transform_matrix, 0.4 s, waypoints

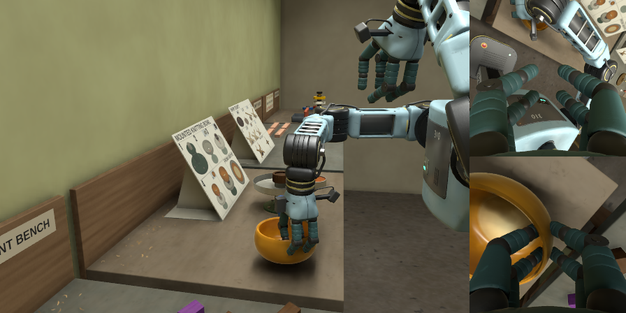R 407 111 80, 4 -8 -100, -48 87 -9, 0, tips 19 -9 130, 19 7 130, -19 7 130, -19 -9 130. L 264 147 422, 27 -46 -85, 42 -74 53, 22, tips 18 19 131, 19 -19 132, -19 -19 131, -19 19 131. Camera 353 933 482, 22 -95 -23, -98 -22 -2
right matrix: -0.876 -0.480 0.040 0.407 -0.482 0.873 -0.075 0.111 0.001 -0.085 -0.996 0.080; gripper: 0.000; thumb: 0.019 -0.009 0.130; index: 0.019 0.007 0.130; middle: -0.019 0.007 0.130; ring: -0.019 -0.009 0.130
left matrix: 0.868 0.417 0.271 0.264 0.497 -0.737 -0.458 0.147 0.009 0.532 -0.847 0.422; gripper: 0.022; thumb: 0.018 0.019 0.131; index: 0.019 -0.019 0.132; middle: -0.019 -0.019 0.131; ring: -0.019 0.019 0.131

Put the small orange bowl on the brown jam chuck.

right matrix: -0.876 -0.480 0.042 0.417 -0.482 0.873 -0.079 0.042 0.001 -0.090 -0.996 0.187; thumb: 0.019 0.021 0.109; index: 0.019 -0.032 0.096; middle: -0.019 -0.033 0.095; ring: -0.019 0.032 0.094
left matrix: 0.868 0.417 0.271 0.264 0.497 -0.738 -0.456 0.148 0.010 0.530 -0.848 0.423; thumb: 0.018 0.020 0.131; ring: -0.019 0.020 0.131
